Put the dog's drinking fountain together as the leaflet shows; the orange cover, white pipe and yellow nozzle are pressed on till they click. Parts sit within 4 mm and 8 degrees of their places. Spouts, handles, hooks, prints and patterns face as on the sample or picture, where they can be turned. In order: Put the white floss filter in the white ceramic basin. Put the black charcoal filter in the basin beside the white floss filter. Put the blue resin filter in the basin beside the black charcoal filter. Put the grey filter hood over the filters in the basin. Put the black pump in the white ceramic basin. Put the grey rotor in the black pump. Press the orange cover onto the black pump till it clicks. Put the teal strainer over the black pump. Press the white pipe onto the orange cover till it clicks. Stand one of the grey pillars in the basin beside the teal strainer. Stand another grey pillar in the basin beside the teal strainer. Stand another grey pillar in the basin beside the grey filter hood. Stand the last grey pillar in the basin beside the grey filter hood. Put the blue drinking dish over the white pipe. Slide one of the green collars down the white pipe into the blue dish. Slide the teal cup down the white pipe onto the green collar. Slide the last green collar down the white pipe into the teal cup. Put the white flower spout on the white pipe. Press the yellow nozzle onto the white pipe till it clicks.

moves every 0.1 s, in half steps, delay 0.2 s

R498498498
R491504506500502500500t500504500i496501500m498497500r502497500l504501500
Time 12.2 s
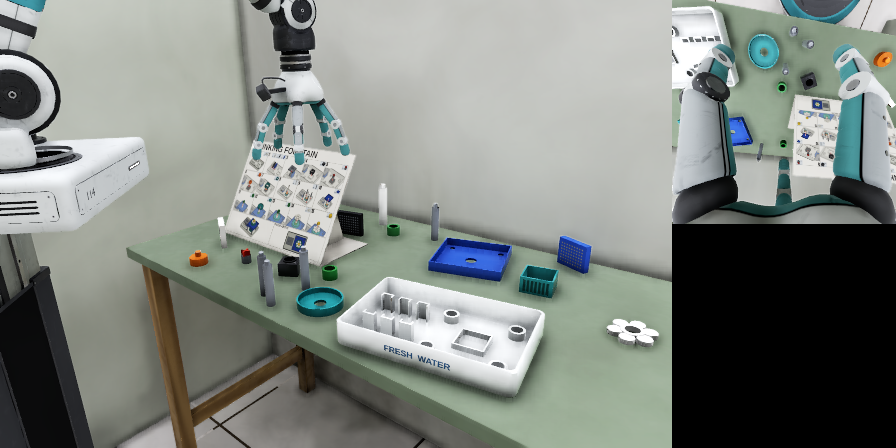C520 R483552499500600500499500600158t500410647i585472647m553573647r447573647l415472647e409433457

R478514520500506502500t500507500i493502500m496494500r504494500l507502500
R461526538499512504500t500510500i491503500m494492500r506492500l509503500
R448538553499516506500t500510500i490503500m494491500r506491500l510503500
R440544562499518508500t500509500i490504500m494491500r506491500l510504500
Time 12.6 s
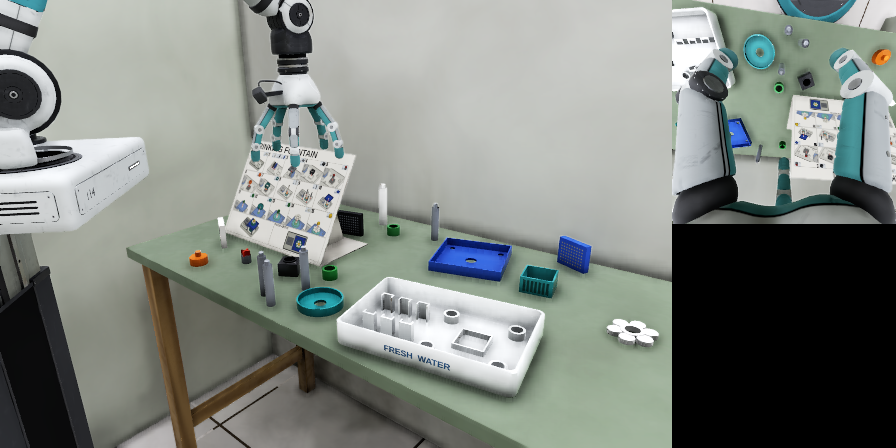C520 R478556504498600499503501600150t500417647i579474647m549567647r451567647l421474647e410433459

R435546565497518508500t500506500i490504500m494491500r506491500l510504500
R435546567497520508500t500505500i490504500m493491500r507491500l510504500
R435546567499520508500t500505500i490503500m493491500r507491500l510503500
R437546566499520508500t500507500i490503500m493491500r507491500l511503500
